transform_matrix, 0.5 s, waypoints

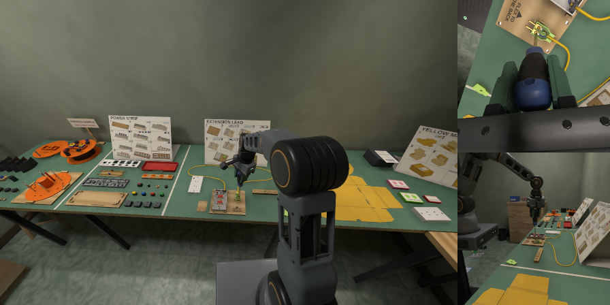R 480 80 198, -9 13 -99, 83 56 0, 31. Base. Camera 24 162 745, 75 -4 -66, -6 -100 0
matrix: -0.555 0.827 -0.092 0.480 0.816 0.562 0.134 0.080 0.162 0.000 -0.987 0.198; gripper: 0.031
base: 0.000 0.000 0.000

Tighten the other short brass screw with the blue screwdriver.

matrix: -0.853 0.501 -0.144 0.480 0.495 0.865 0.080 0.082 0.164 -0.003 -0.986 0.201; gripper: 0.022
base: 0.000 0.000 -0.001
